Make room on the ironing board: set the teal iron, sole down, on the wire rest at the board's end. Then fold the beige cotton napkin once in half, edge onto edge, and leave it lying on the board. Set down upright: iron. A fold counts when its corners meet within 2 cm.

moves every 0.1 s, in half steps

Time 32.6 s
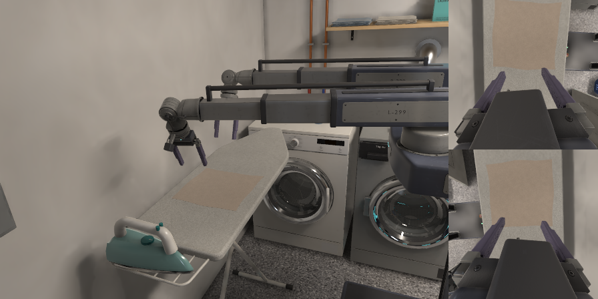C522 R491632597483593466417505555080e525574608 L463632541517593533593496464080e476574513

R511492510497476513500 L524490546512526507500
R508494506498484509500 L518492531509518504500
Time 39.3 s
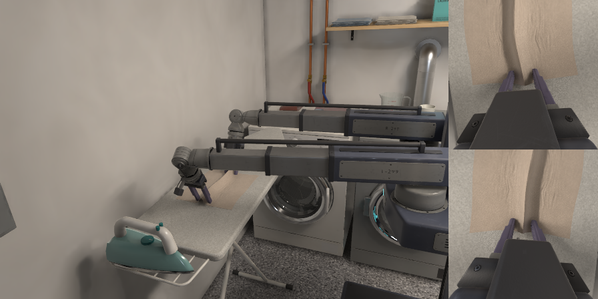C522 R494674597481591464411500546033e529617610 L467674545519591536588500453035e479617516

R500500500500500500490 L498500500500500500490
R500500500500500500490 L500500500500500500490
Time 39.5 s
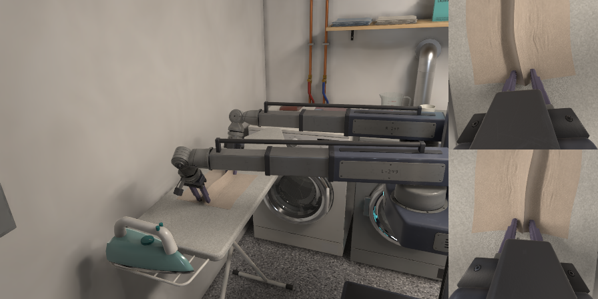C522 R494674597481591464411500546023e529617610 L467674545519591536588500453025e479617516

R500500500500500500490 L500500500500500502490
R500500500502500500490 L500500500500500502490
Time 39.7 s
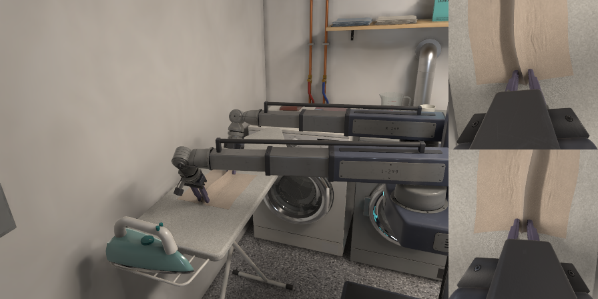C522 R494674597481591464411500546016e529617610 L467674545519591537588500453020e479617515

R500500502502500500492 L500500500500500500490
R500500502500500500493 L498500500500500500494
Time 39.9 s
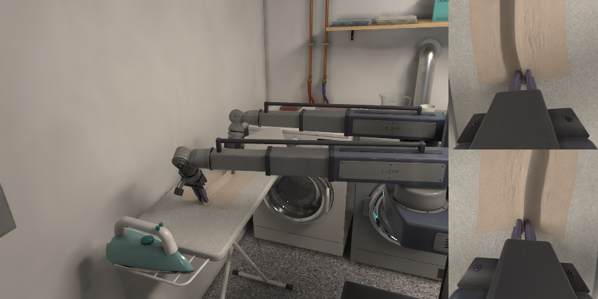C522 R494674597481591464411500546004e529617610 L467674545519591537588500453006e480617515

L499500502500500500495
R500500500500500500495
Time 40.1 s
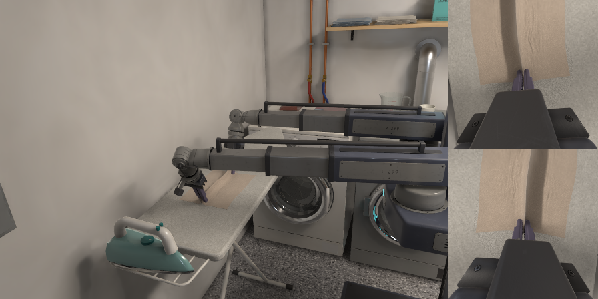C522 R494674597481591464411500546002e529617610 L467674545519591537588500453003e479617515

hold
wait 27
R498494500 L500494502
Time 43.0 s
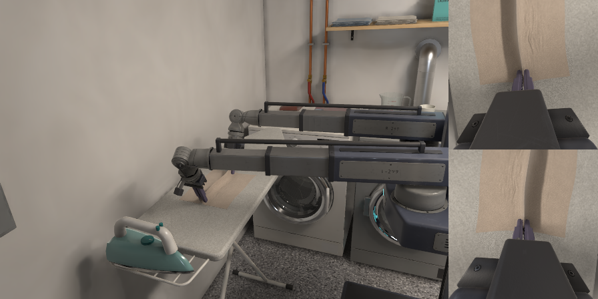C522 R494674597481591464411500546002e529617610 L467674545519591536588500453003e479617515

R498490500 L500490502
R500488500 L500488500
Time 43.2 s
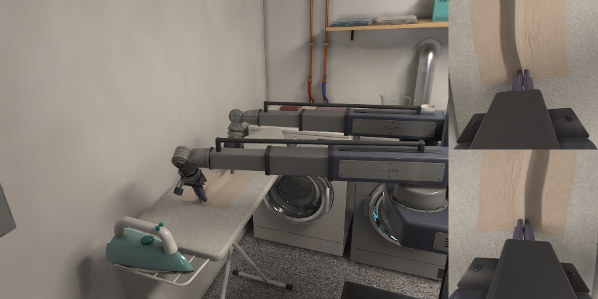C522 R493674597481591464411500546002e529616610 L467674545519591536588500453003e480616516

hold
hold
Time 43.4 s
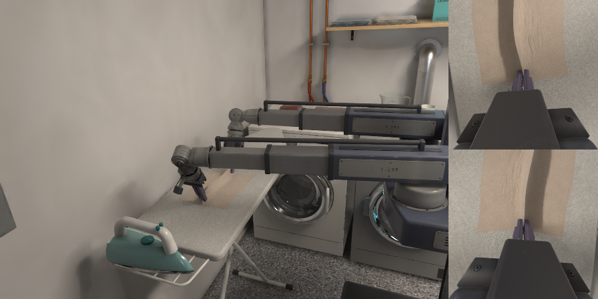C522 R494673597481591464411500546002e529616610 L467673545519591537588500453003e479616516

hold
hold
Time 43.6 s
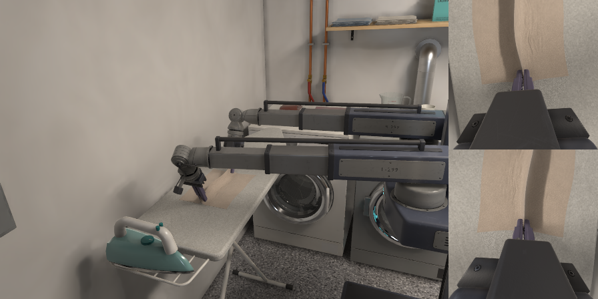C522 R494673597481591464411500546002e529616610 L467673545519591537588500453003e479616515

hold
hold
hold
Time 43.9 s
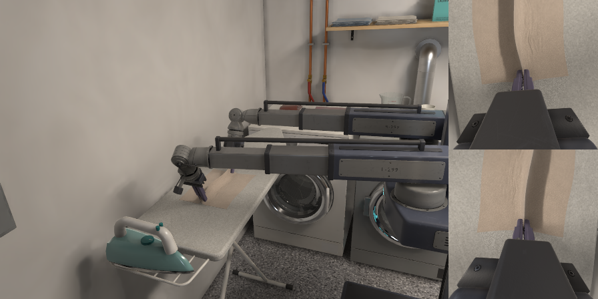C522 R494673597481591464411500546002e529616610 L467673545519591537588500453003e479616515

R497498505504500507500 L497498503502498508500
R490496509510500516500 L489498507506498517500
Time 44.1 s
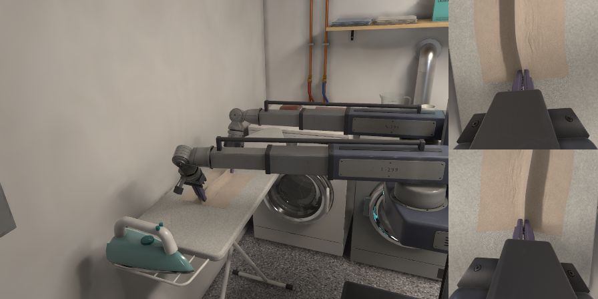C522 R493673598478591466411496546002e530616610 L466673545515591538589504454003e480616515

R484494510514500523500 L484492510512498524500
R480488511516500529500 L480488511516500529500
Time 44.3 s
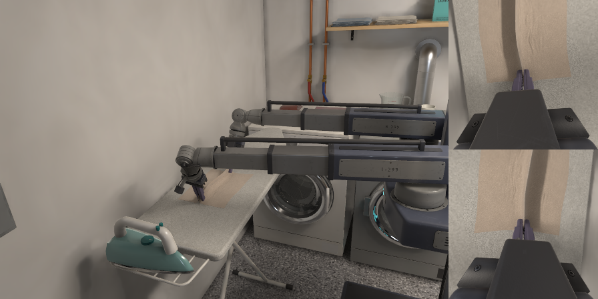C522 R491673599470591470412486546002e532616608 L464672547507590542588515455003e483616514

R478482512517500533500 L478484510516500531500
R478478512517500533500 L478480512516500531500
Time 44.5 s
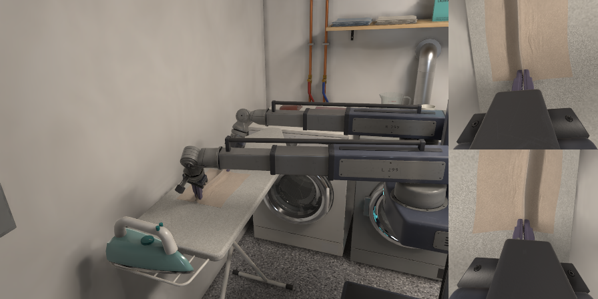C522 R488671600459588476415472544002e537616606 L461671548497588547585527456003e487616512

R478474512516500531500 L478474512517500533500
R478470512517500533500 L476470512517500533500
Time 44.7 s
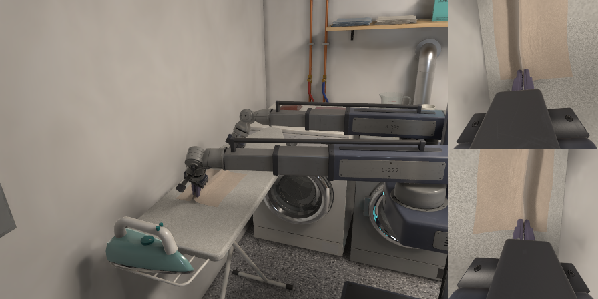C522 R486668601449584481418460542002e540616604 L459668549486584553581540458003e491616510

R478466512517500533500 L478466510516498531500
R478462512516502531500 L476462510516498531500
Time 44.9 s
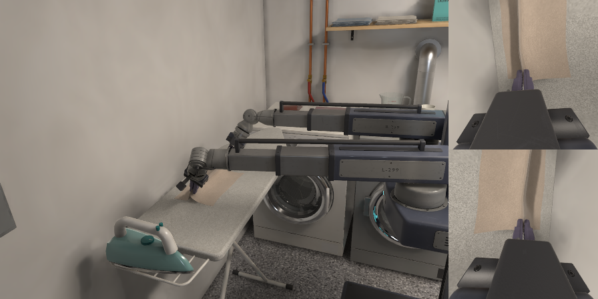C522 R483665602440578486424448539002e544616602 L456665550477578558576551461003e495616509

R477458514516502531500 L478458512517500533500
R477454514517500533500 L478454512517500533500
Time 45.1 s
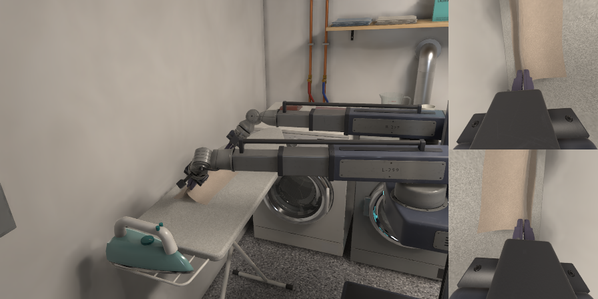C522 R481661604431572490431438536002e547616601 L454661552468572562569562464003e498616507

R479450514517500533500 L478450512516500531500
R479448514517500533500 L477448514516500531500
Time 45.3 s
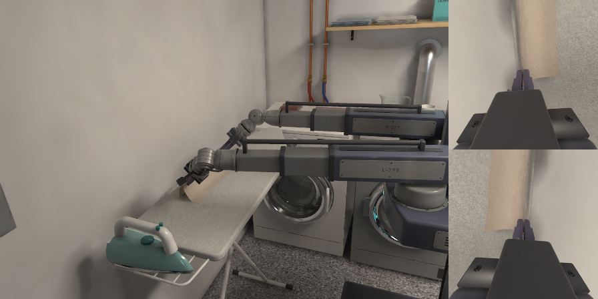C522 R478656605423564494438428532002e549616600 L451656553460564566562572468003e500616506

R476444512517500533500 L477444514517500533500
R484448508515500527500 L484448508515500527500
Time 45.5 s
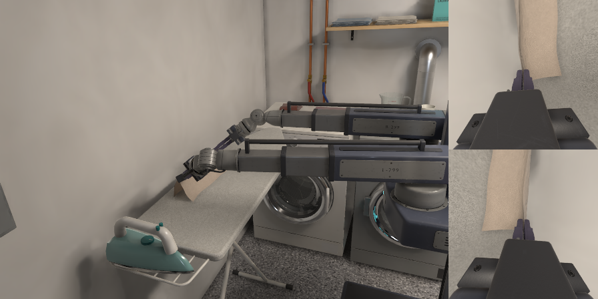C522 R476650607416555498447420527002e551616599 L449650554454555570553580472003e502616505

R515486494504500507500 L515486492504500507500
R547526476492500484500 L547526476492500484500
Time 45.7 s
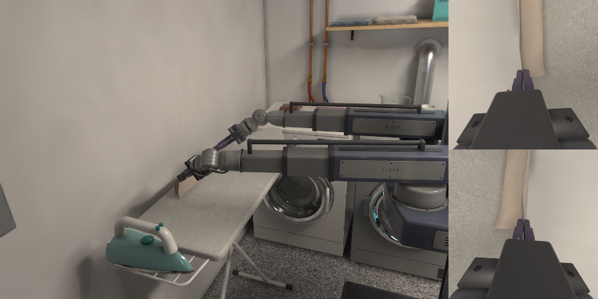C522 R478650605416555498447420527002e553616598 L451650553454555570553580472003e504616504

R564546467484500471500 L564546467485500473500
R566550467484500469500 L564548467484498469500
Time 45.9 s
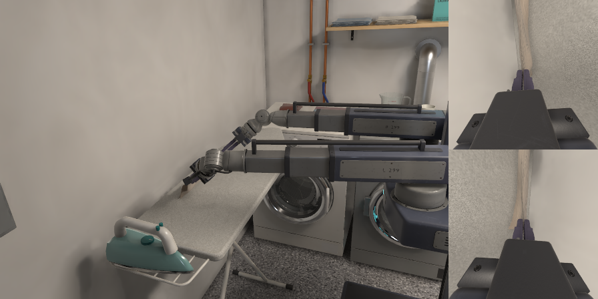C522 R485655602423563494439428532002e556616596 L458655549460563566562572468003e507616503

R555546474484500469500 L555544472484498471500
R544538479487500472500 L544538477485500473500
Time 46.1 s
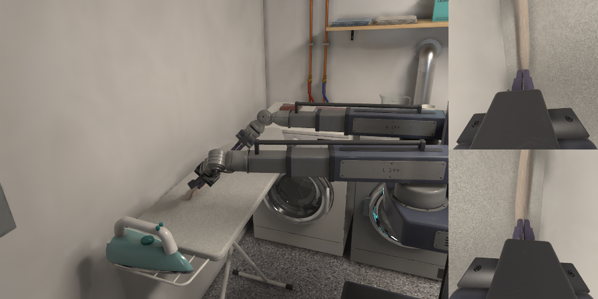C522 R490660599430571491431437536002e558616595 L464660547467571562569564465003e509616502

R538534480487500472500 L538534480487500472500
R536532481487500472500 L536532481487500472500
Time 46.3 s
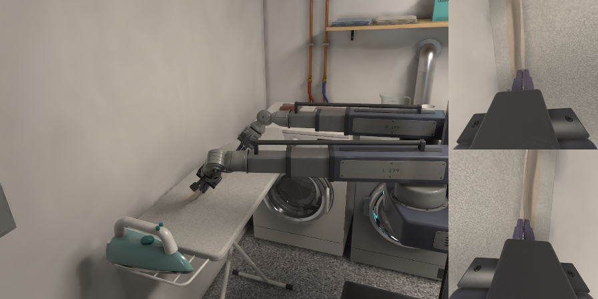C522 R494664597437577487426445539002e558616595 L467664545474576559575554462003e509616502

R537528482487500472500 L536528481485502475500
R535524483487500474500 L535524483486502477500
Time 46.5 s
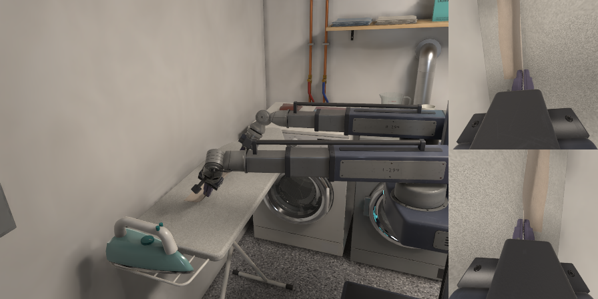C522 R498667595445582484421455541002e557615596 L471667543482581555579545459003e508615503

R530518486489500480500 L530518486489500480500
R522512490492500485500 L522512488492500485500
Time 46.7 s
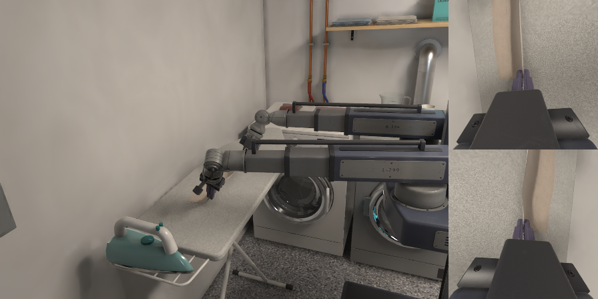C522 R501669594450584480418462543002e556615596 L474669541487584552582538458003e507615503

R513506495 L513506493496500491500
R505500497499500496500
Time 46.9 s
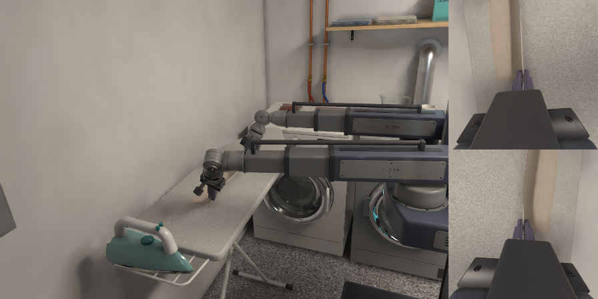C522 R502669593452585480417464543002e555616597 L475669541490585551583536457003e506616503

R502498500
hold
hold
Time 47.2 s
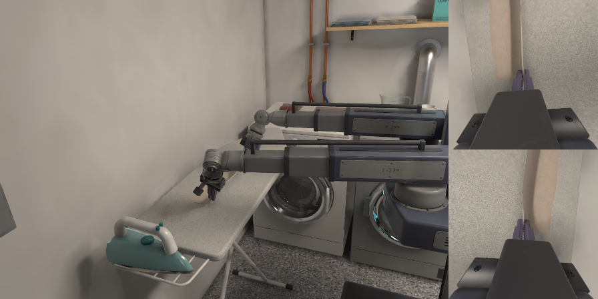C522 R502669593452585479417464543002e555616597 L475669541490585551583536457003e506616503

hold
L500498500
L500498502
hold
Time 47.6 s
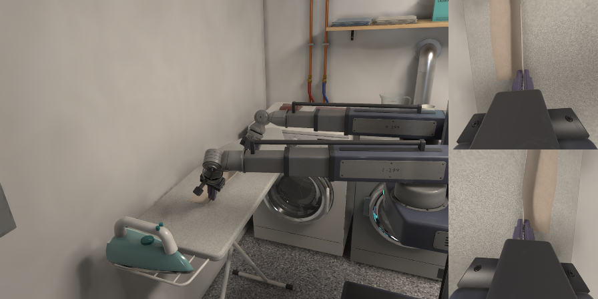C522 R502669593452585480417464543002e555616597 L475669541490585551583536457003e506616503

L500498500
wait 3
R502498500500500500540 L502498500500500500540
R501498498498498500540 L503498497500500500540
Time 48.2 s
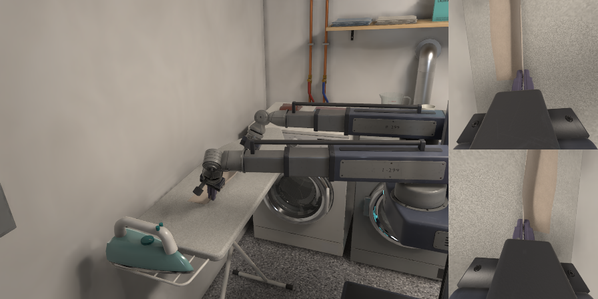C522 R502669593452585480417464543002e555616597 L475669541490585551583536457003e506616503

R505498497498498500540 L505498497500502500540
R509498496500500500540 L509498496500502500540
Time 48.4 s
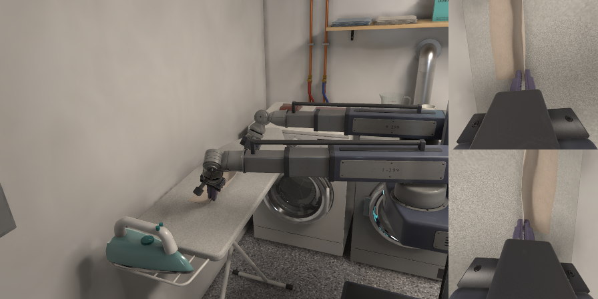C522 R502669593452585478417464543002e556616597 L475669540490585551583536457012e506616503

R513498495500500500540 L513498495500500500540
R516498492500500500540 L518498491500500500540
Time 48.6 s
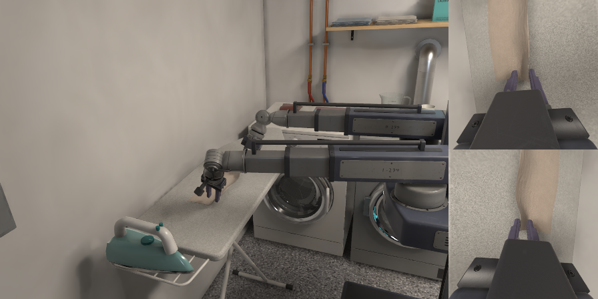C522 R503669592452585479417464543019e557616596 L476669540490585551583536457030e507616503

R522498488500500500540 L522498488
R526498487 L526498487
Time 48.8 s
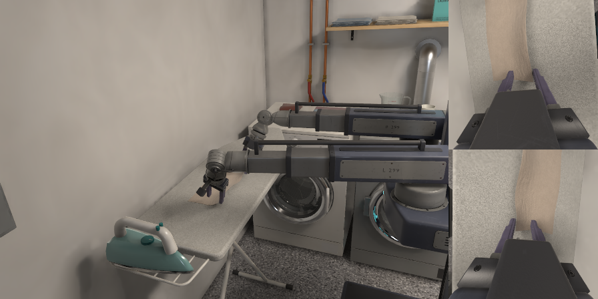C522 R506669591452585479417464543037e559616595 L478669539490585551583536457044e509616502

R528498487 L528498487
R526498487 L526498487
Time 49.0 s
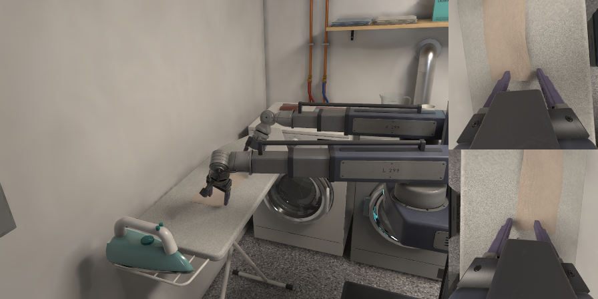C522 R508669590452585479417464543052e562616594 L481669537490585551583536457060e512616500

R522498488 L522498488
R516498492 L516498492
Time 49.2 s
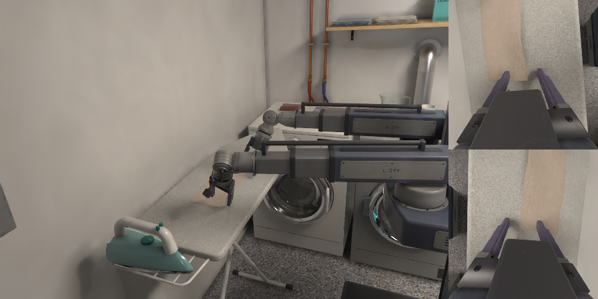C522 R511669588452585479417464543059e564616592 L484669536490585551583536457061e515616499

L509498496
hold
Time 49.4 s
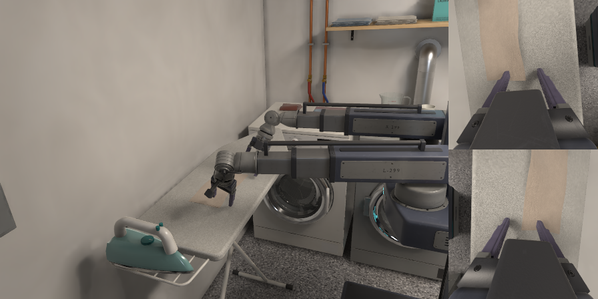C522 R512669588452585479417464543059e565616592 L485669535490585551583536457061e516616499

hold
hold
R502498500
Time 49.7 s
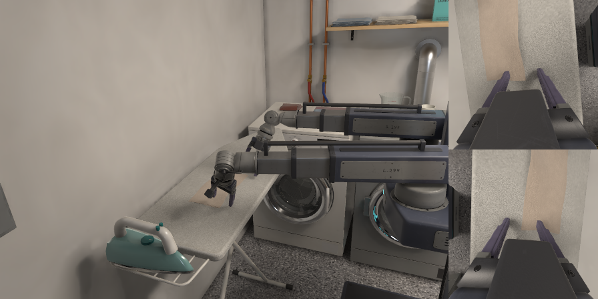C522 R512669588452585479417464543059e565616592 L485669535490585551583536457061e516616498

R502490500e500492500 L502490501e502492501
R502474500e500476500 L502474501e502476501
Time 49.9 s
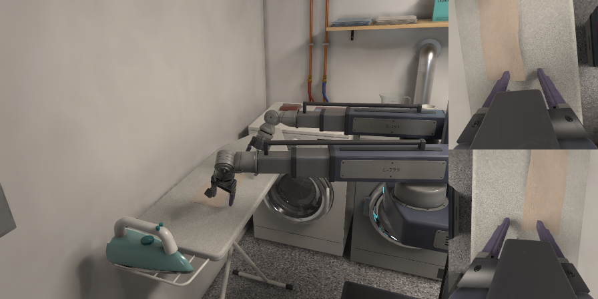C522 R512668588452585479417464543059e565615592 L485668536490585551583535457061e516615499

R500458500e500462500 L500458500e502462500
R500446500e504456501 L500446500e501456496
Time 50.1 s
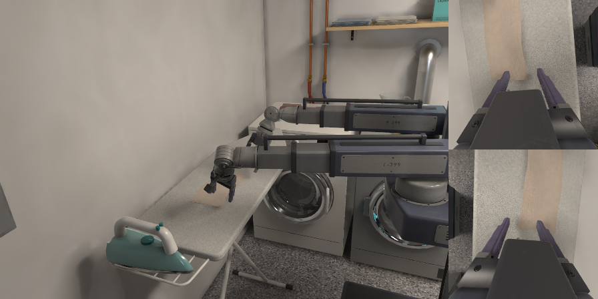C522 R512663588452585479417464543059e565611592 L485663535490585551583536457061e516611499

R500438500e509454502 L500438500e504454493
R502442500e507454502 L502442500e505454495
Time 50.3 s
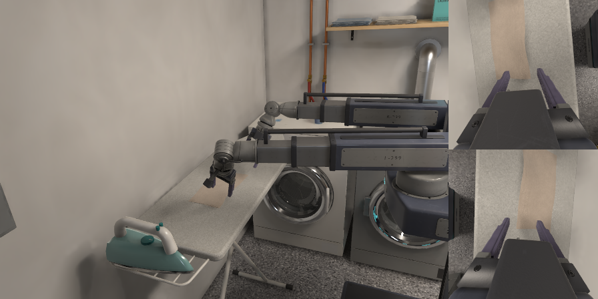C522 R512658588451584478418463543059e566606592 L485658535490584553583537457061e516606498

R502446500e502456501 L502446500e504456499
R500448500e500456500 L502446500e502456500
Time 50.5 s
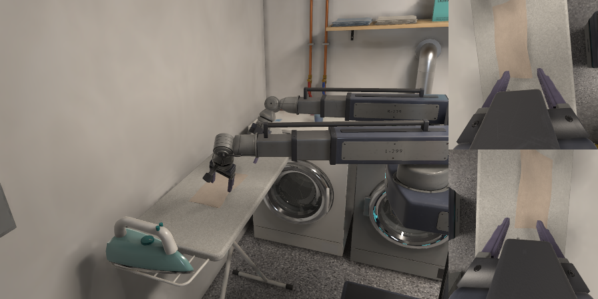C522 R512653588451584478417463543059e566601592 L485653535490585552583536457061e516601498

R500450502e498456500 L500450500e500456502
R502460501e493458498 L500460500e500458506
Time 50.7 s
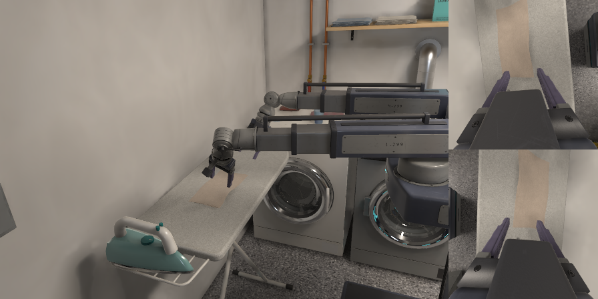C522 R512649588451585478417464543059e566596592 L485649535490585552583536457061e516596498

R502478500e495476497 L500478502e500476506
hold
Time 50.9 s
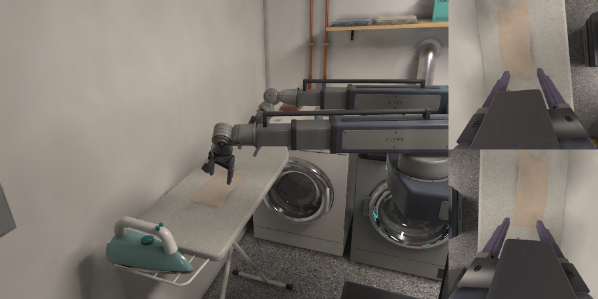C522 R512646588453585479417465543059e565593592 L485646536490585551583535456061e516593499

L502500500
hold
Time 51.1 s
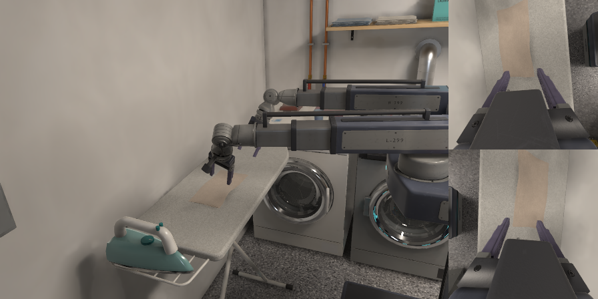C522 R512647588453585479417465543059e565593592 L485647535490585551583536457061e516593499

hold
hold
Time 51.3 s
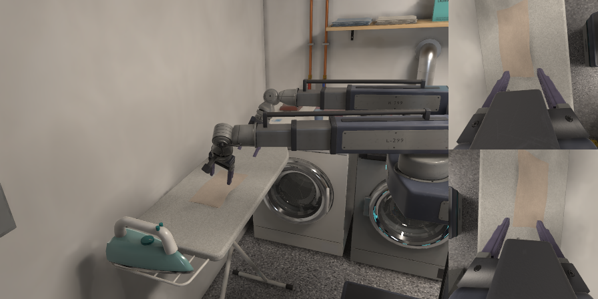C522 R512647588453585479417464543059e565593592 L485647535490585551583536457061e516593499

hold
hold
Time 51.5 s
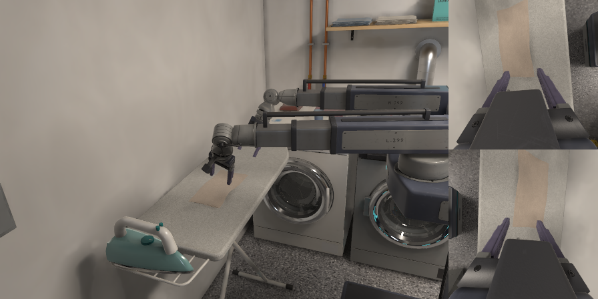C522 R512647588453585479417464543059e565593592 L485647535490585551583536457061e516593499

hold
hold
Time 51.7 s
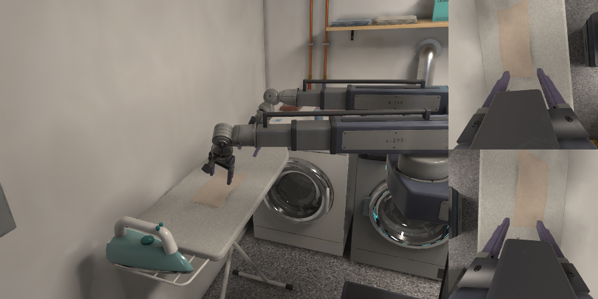C522 R512647588453585479417464543059e565593592 L485647535490585551583536457061e516593498

hold
hold
